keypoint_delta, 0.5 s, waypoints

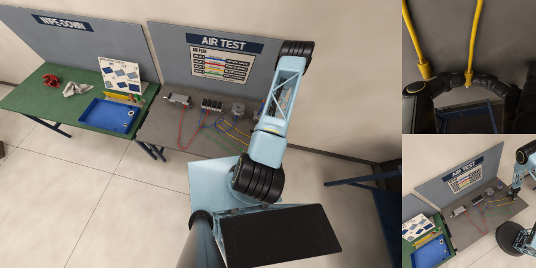R 503 1088 465, 20 98 -6, 52 -6 85, 8, tips 0 -18 156, 30 117 164, 0 14 158, -30 99 174. Camera 1093, 0 89 45, 100 0 0

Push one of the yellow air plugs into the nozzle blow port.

R500462502504499501495501487t500511494i500490507m500483490r500493503
